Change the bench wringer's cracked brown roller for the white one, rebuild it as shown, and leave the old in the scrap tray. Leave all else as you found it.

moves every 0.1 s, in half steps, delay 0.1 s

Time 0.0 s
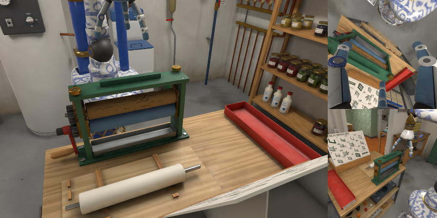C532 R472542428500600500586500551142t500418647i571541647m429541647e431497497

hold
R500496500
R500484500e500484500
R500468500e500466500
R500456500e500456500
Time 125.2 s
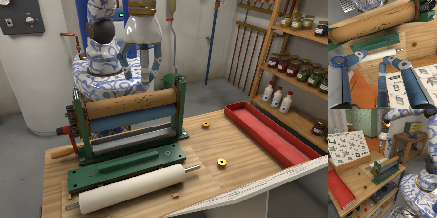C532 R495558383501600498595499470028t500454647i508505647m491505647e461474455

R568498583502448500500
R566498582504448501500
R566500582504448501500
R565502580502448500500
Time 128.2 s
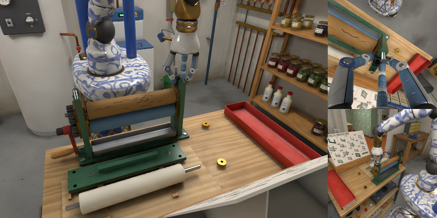C532 R519574412500600500592500539012t500470647i506502648m494503648e466474462

Ri486493491
Ri491495494m510494494
Rt500507498i492496496m509495495
hold
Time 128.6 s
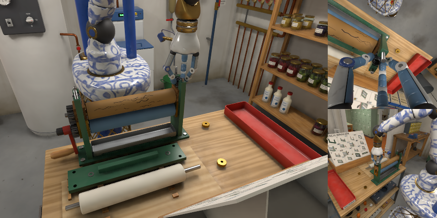C532 R519574412500600500592500539008t500470647i503501646m497502647e466474462

Ri491495495
R500498500
R500492500
R500484500
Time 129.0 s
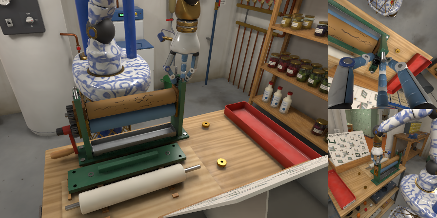C532 R519574412500600500592500539008t500470647i503501647m497502647e466474462

R500470500
R500456500
R500438500
R506428501m509494494
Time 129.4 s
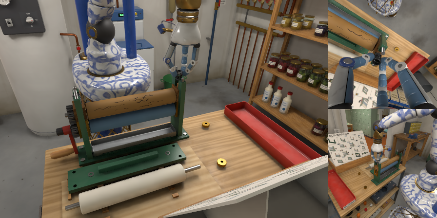C532 R519564412500600500592500539008t500470647i503501647m497502647e462473464

R537440507t500508497i489495493m510493493
R571464513t500509497i488494492m511493492
R590500518m512493492
R590532518t500508498i490495494m511494493
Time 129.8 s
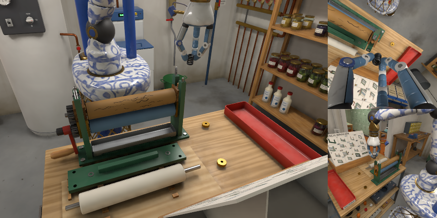C532 R531556415500600500592501539008t500470647i503501646m497502647e468475463

R575562514t500509497i489494493m512493492
R557584510i488494492e560530490
R547594510e558532492
R545596509e556536489
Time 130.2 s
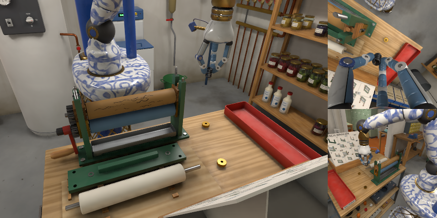C532 R544570418499600500592501539008t500470647i503501646m497502647e478480461

R543598509
R543598509
R543598509
R542598506
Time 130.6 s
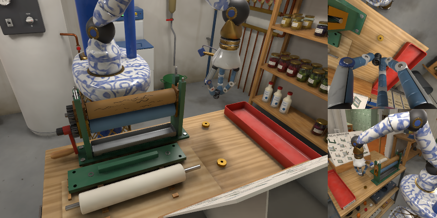C532 R554591420499600500592501539008t500470647i503501646m497502647e491489458

R539600508
R537598507
R528594505
R516586502
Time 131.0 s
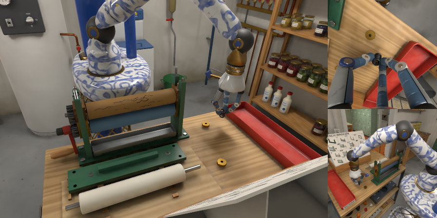C532 R562612422499600501592501539008t500470647i503501646m497502647e502501455

R506558501e523534499
R500530500
R500514500t500508497i490495494m510494493
R498508500t500506498i492496495m509495494
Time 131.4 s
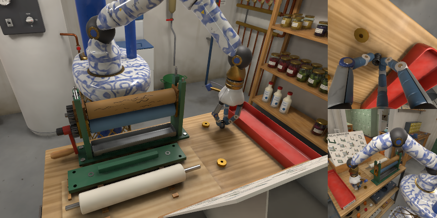C532 R563623422500600500592500539008t500470647i503501646m497502647e508509454

hold
R500500500
hold
Rt500507498
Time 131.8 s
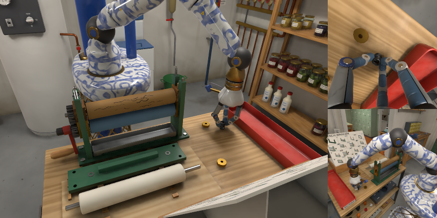C532 R563623422500600500592500539009t500470646i504501646m497502646e508510454

Rt500494500i502503500m497501500
Rt500493501
Rt500492501
Rt500492500i502503500m497501500
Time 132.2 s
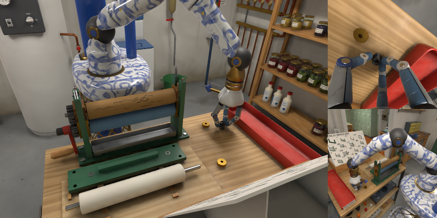C532 R563623422500600500592500539017t500465647i506503647m494504647e508510454

Rt500494500i502502500m497501500
Rt500494500m499501500
Rt500494500
hold
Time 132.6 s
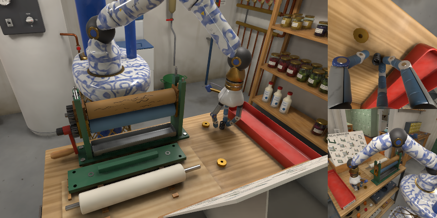C532 R563623422500600500592500539026t500456647i508505647m491505647e508510454

hold
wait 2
R500494500
R502486500
R502468500
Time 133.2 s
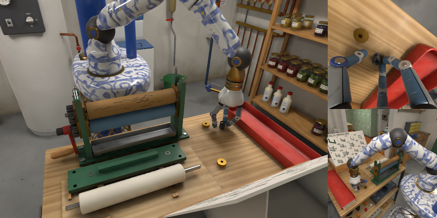C532 R564623422500600500592500539028t500453647i508505647m492505647e508509454

R498446500
R486426497
R473412493
R464406489
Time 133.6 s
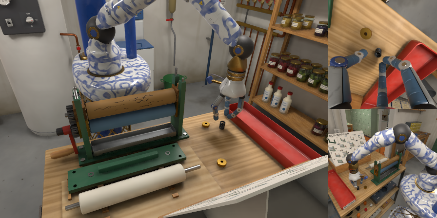C532 R563612422500600500592500539028t500453647i508505647m492505647e504503455

R456404485
R452404484
R452404484
R452406484
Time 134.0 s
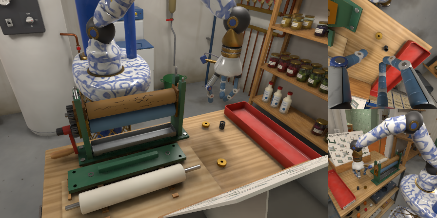C532 R554591419501600500592499539028t500453647i508505647m492505647e492490457

R452406484
R452406486e453466515
R450408484
R437426480
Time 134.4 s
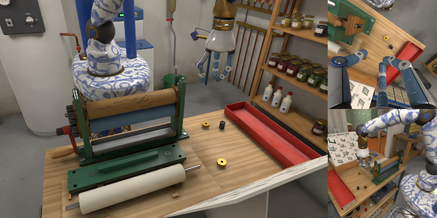C532 R544570415501600500592499539028t500453647i508505647m492505647e480481459

R420448474
R407472469
R401490467
R399498467
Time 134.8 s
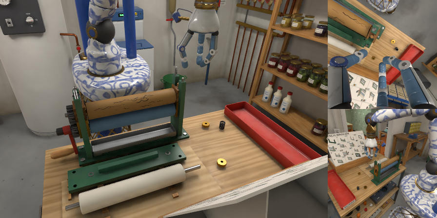C532 R527559409501600500592500539028t500453647i508505647m492505647e467475461

R399498469
R399498467
R399500467
R399500467
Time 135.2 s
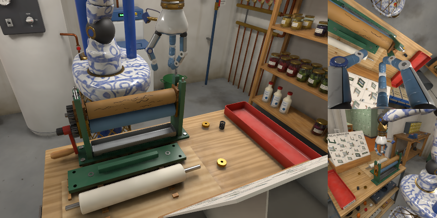C532 R505558402501600500592500539028t500453647i508505647m492505647e456471463

R399500467
R399498467
R399498467
R399498469
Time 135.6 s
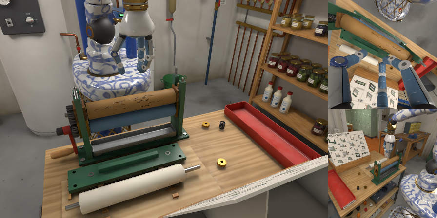C532 R480558393501600500592500539028t500453647i508505647m492505647e448470464

R401500469
R401500467
R403502468
R416514473
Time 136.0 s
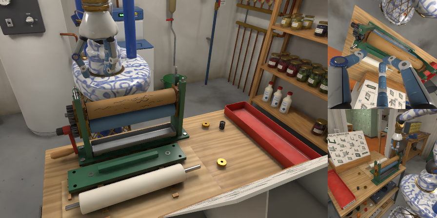C532 R461558387501600500592500539028t500453647i508505647m492505647e446470463

R437526478
R468526488
R490520498
R498512501
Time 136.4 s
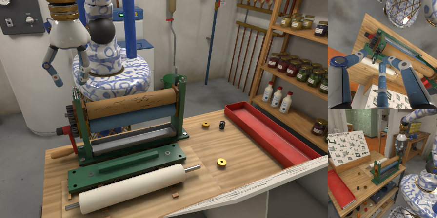C532 R447563382500600500592500539028t500453647i508505647m492505647e446471458

R500504500500500500500
hold
hold
hold
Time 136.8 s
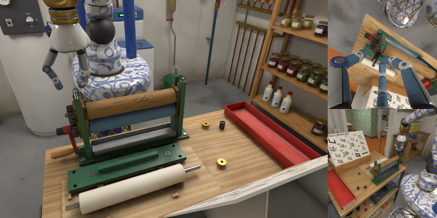C532 R447564382500600500592500539028t500453647i508505647m492505647e446471458

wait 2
R502510500t500505500i495497500m505497500
R501524502
R501540502t500505500e515504487
R501546502t500506500
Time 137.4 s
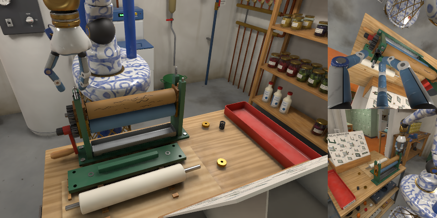C532 R448568382500600500592500539022t500457647i507503648m493503648e448472456

R500532500t500506500
R494516499t500506499
Rt500506499
Rt500506500
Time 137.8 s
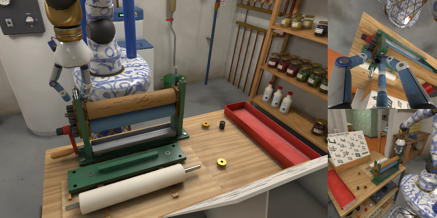C532 R447574382500600500592500539018t500463647i507502648m493503648e450472454

hold
Rt500505500
R500500500t500506500
Rt500503499i493497497m507497496
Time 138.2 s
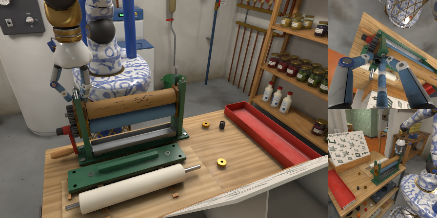C532 R447574382500600500592500539013t500470647i507503648m493503648e450472454

Rt500505498i489495494m511494494
Rt500508497i485492491m515492491
Ri486493491
Rt500509497
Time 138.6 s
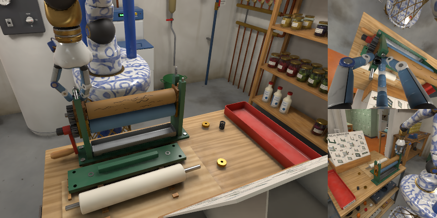C532 R447574382500600500592500539009t500470647i503502647m497502647e450472454

Rt500507497i491495494m510494493
Rt500506498i492496495m508495494
hold
hold
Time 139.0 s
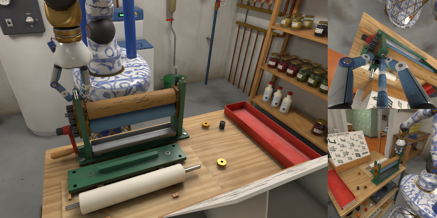C532 R447574382500600500592500539009t500470646i503501646m497502647e450472454

R500492500
R500482500i493496496m509495495
R500468500
R500454500
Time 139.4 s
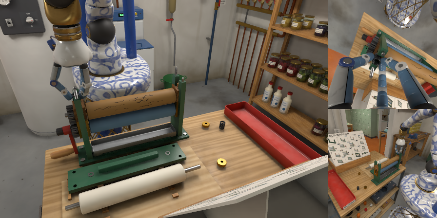C532 R447571382500600500592500539009t500470647i503501646m497502647e448472455

R502434500500496500500t500507498i491495495m510494494
R510424500500492500500t500508497i490495493m511494493
R545440503502490500500t500509497i488494492m511493492
R581466504502488500500
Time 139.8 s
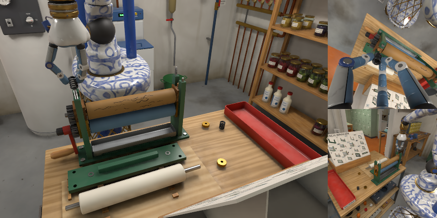C532 R448559382500600499591500542009t500470646i504501647m497502647e446470460

R602486505500488500500
R607496508500488500500t500507498i490496494m510494494
R608500506500488498500t500506498i492496495m509495494
R610500505500486498500t500507498i491495495m510494494
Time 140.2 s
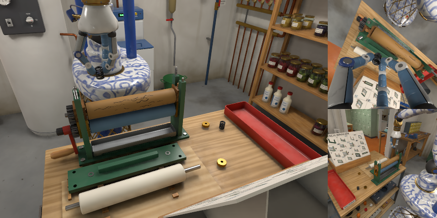C532 R468554384499600500587501550008t500470646i503501646m497502647e449471460

R610500507500486498500t500508498i489495494m511494493
R609500509500488498500i491496495m510494494
R608500506500488500500t500507498m509495494e551516484
R608500506500488500500
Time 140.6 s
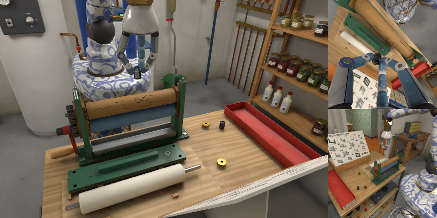C532 R495554386499600500581500559008t500470647i503501647m497502647e460474456

R608500506500488498500t500506498i492496495
R606500506499488498500
R606508506499488498500t500507498i490495494m510494494
R605520508499488498500i491496495m508495495
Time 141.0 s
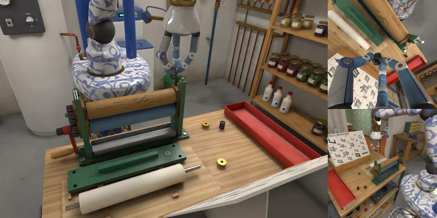C532 R515554387499600500576501565009t500470647i503501647m497502646e469478452

R598538506500488498500i490496494m510494494
R585558505500488498500t500508497i489495493m511493493
R567578502499488498500t500509497i488494492m511493492
R551590502499486498500e546538489
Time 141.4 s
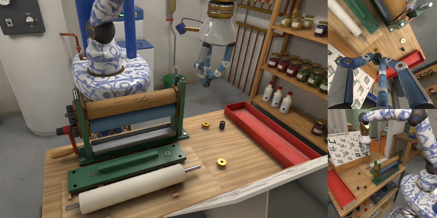C532 R537563389499600501570500572008t500470647i504501647m498502647e482486447

R529600501499488498500
R508606500498490500500
R499608498
R497608497
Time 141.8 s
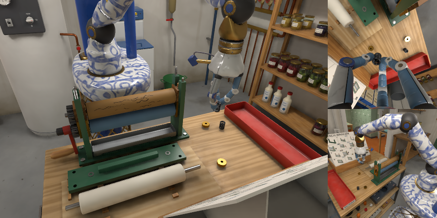C532 R544587390499600500562500578008t500470646i504500646m498502646e492496443

R496608499
R496606499
R498602500
R496592499e525542483
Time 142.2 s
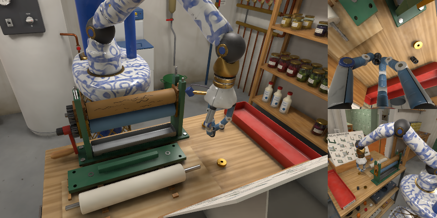C532 R544608390499600500562500578008t500470646i504500647m498502646e496503439

R496562499e519530490
R498532500e509516496
R498514500
R498508500500498500500t500506498i491497495m507495496
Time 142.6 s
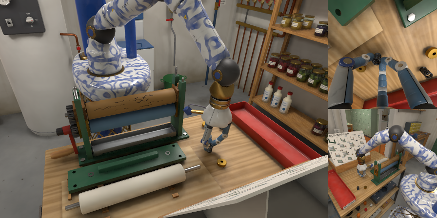C532 R544622390500600500563500578008t500470646i504500646m498502646e500510437

hold
hold
R500502500m508495495
R500504500
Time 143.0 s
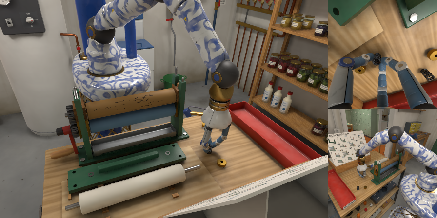C532 R544623390500600500562500579009t500470646i504501647m497502647e500510437

Rm509495494
Rt500507498i490495494m510494493
Rt500506498i491496495m509494494
Rt500507498i490496494m510494494
Rt500494500i504502501m497501500
Rt500493501i504502502
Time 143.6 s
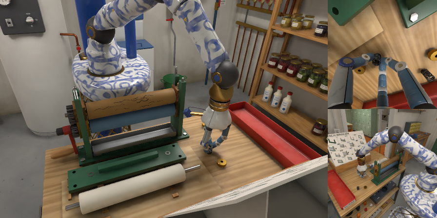C532 R544623390500600500562500579008t500470646i503501646m497502647e500510437

Rt500492501i505503502
Rt500492501m497502500
Rt500494500i502502500
Rt500494500i501502500
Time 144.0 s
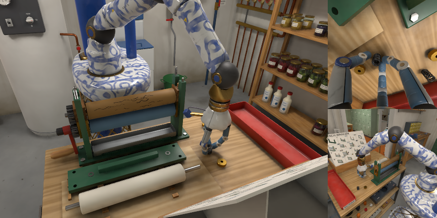C532 R544624390500600500562500579021t500461647i508503648m493504647e500511436

Rt500494500
Ri500501500
Rt500498499i500501499
hold
